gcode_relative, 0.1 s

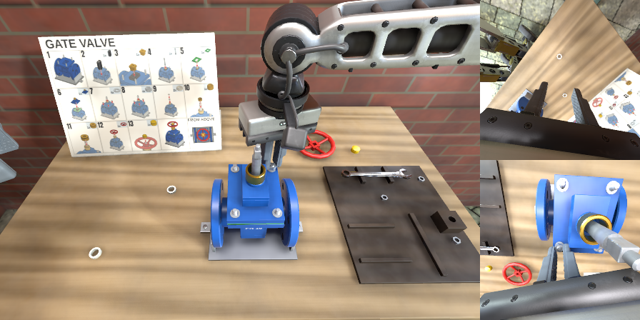R 395 -57 161, 0 0 -100, -28 96 0, 12. L 301 284 274, 0 0 -100, 87 50 0, 43. Base. Head 0 49. Camera 118 0 476, 66 0 -75, 0 -100 0

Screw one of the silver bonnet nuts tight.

T1 G91 G1 X0.3 Y-1.7 Z0.0 A0.0 B0.0 C-11.6 S7.0
